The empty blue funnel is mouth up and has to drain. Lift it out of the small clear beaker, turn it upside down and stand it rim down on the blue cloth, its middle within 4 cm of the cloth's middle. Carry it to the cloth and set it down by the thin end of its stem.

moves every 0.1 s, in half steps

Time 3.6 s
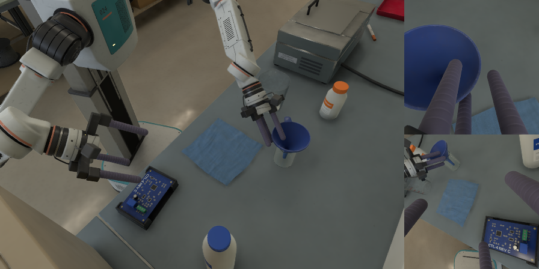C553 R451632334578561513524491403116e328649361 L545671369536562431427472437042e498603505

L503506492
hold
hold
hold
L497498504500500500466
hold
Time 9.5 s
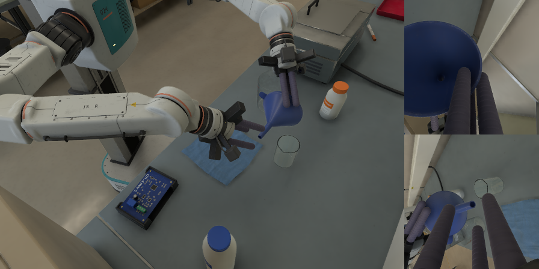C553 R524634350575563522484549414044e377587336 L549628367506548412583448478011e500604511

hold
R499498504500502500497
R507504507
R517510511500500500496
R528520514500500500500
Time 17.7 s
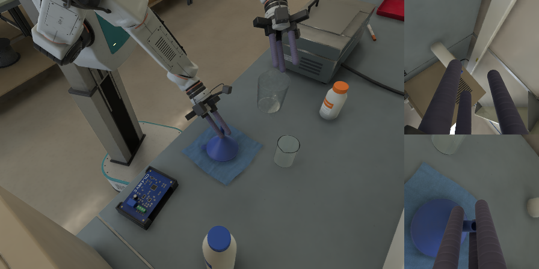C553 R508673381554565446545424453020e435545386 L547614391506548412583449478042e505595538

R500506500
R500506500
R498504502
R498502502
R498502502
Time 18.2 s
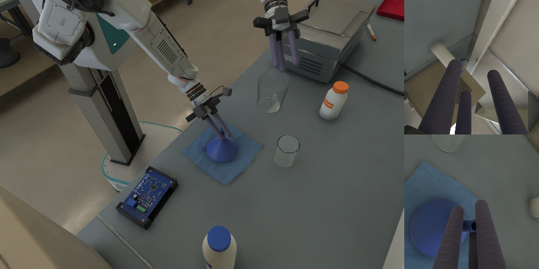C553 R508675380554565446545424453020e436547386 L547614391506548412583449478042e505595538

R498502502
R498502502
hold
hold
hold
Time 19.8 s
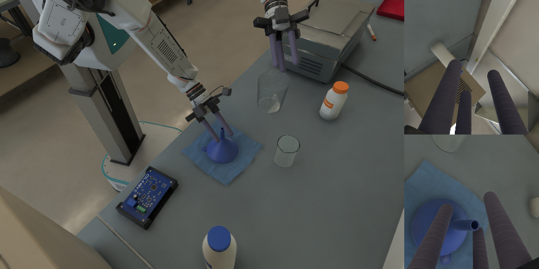C553 R508675381554565446545424453050e436547387 L547614391506548412583449478042e505595538

R479468519500502500500
R469452528
R466440535
R464436537
R464438535
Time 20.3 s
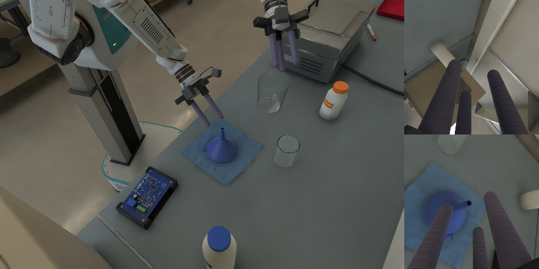C553 R499660389554565446545424453050e426537390 L547614392506548412583449478042e505595538

R469444532
R476456525
R483472516
R493486509
R497494504
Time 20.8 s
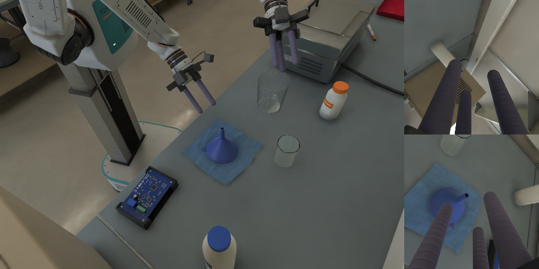C553 R495652394554565446545424453050e417530392 L547614391506548412583449478042e505595537

hold
hold
hold
hold
hold
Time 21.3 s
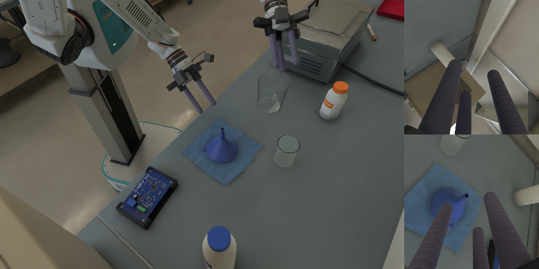C553 R495652394554565446545424453050e417530392 L547614391506548412583449478042e505595537

hold
hold
hold
hold
hold
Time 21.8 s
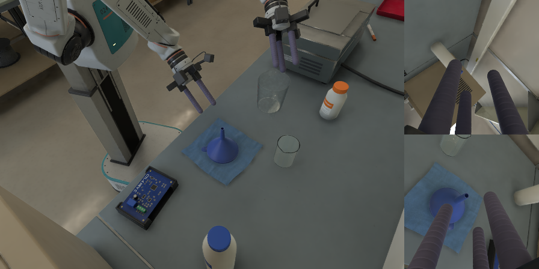C553 R495652394553565446545424453050e417530392 L547614391506548412583449478042e505595537

done
